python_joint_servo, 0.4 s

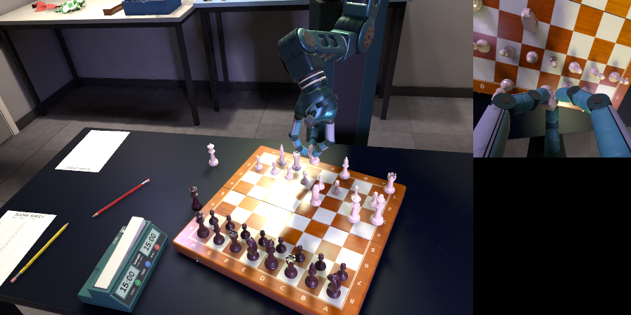R joints 52 17 92 39 -97 103, 393 -295 100, 5 -9 -99, -85 -53 1, 13, tips 0 -14 152, 13 7 152, -14 8 152. Torso joints 708. Camera 1072 -540 631, -79 7 -60, 16 98 -10
arm.servo_j([0.909, 0.303, 1.605, 0.679, -1.686, 1.795])
arm.gripper.move(0.013)
arm.move_thumb(0.000, -0.014, 0.152)
arm.move_index(0.013, 0.007, 0.152)
arm.move_middle(-0.014, 0.008, 0.152)
torso.move(0.708)

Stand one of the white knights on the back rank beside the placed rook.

arm.servo_j([0.854, 0.255, 1.629, 0.572, -1.595, 1.758])
arm.gripper.move(0.000)
arm.move_thumb(0.000, -0.012, 0.152)
arm.move_index(0.011, 0.006, 0.151)
arm.move_middle(-0.011, 0.006, 0.151)
